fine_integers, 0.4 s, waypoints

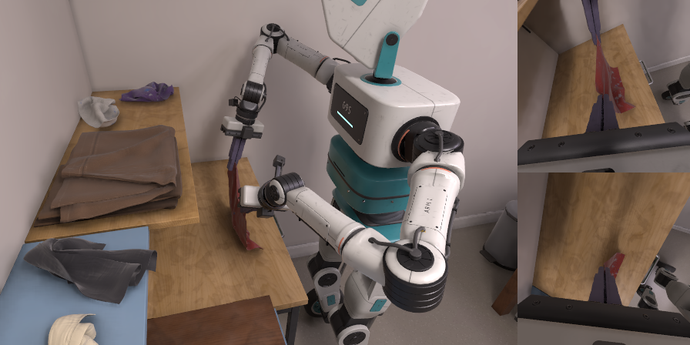R 431 -186 971, 27 7 -96, -93 -25 -28, 2. L 422 35 967, 24 -66 -72, -96 -4 -28, 2. Base. Camera 546 756 1575, -18 -81 -55, -98 20 3
43135,-18643,97088,-23033,17660,-2545,198,42188,3516,96695,18238,-19424,9936,192,0,0,0

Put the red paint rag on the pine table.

53413,-18199,88471,-22528,17398,-3053,0,52419,4072,88198,18166,-19761,10643,0,-2,-5,-2
